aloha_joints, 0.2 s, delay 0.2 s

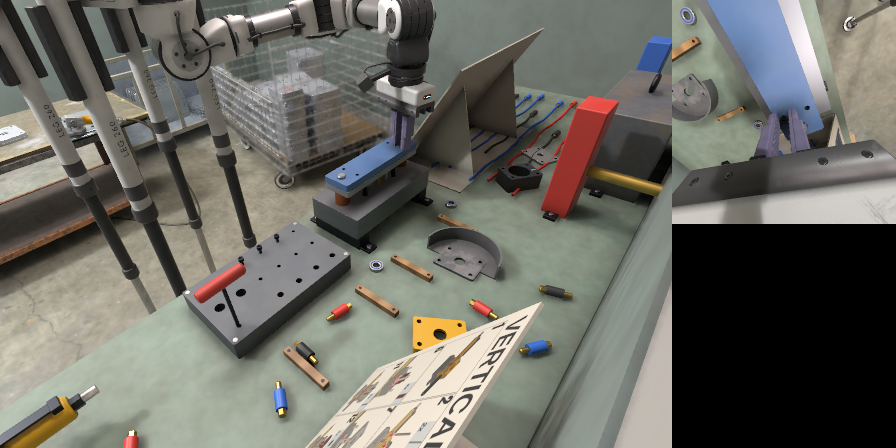R joints -61 95 84 104 83 95 72, 727 74 994, 0 0 -100, -90 44 1, 14. Torso joints 668. Base. Camera 966 -596 1343, -41 67 -62, 87 48 -5
[-1.064, 1.658, 1.463, 1.816, 1.457, 1.659, 1.265, 0.13, 0.668, 0.000, 0.000, 0.000]

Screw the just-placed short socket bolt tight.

[-1.065, 1.688, 1.487, 1.817, 1.438, 1.631, 0.364, 0.13, 0.669, 0.000, 0.000, 0.000]
